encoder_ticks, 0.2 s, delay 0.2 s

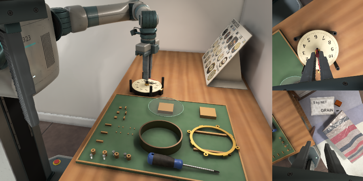R joints 150 72 -116 104 -64 115 -110, 429 -490 347, 0 1 -100, -57 -82 -1, 40. L joints 92 54 -88 127 -87 92 -129, 479 254 76, 0 0 -100, 38 93 0, 11. Torso joints 619. Base. Camera 626 -665 508, -19 86 -48, 98 21 0
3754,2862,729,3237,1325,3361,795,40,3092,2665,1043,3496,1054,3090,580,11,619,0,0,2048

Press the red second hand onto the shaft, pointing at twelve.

3754,2862,729,3237,1325,3361,796,40,3079,2666,1038,3498,1038,3082,580,0,619,0,0,2048
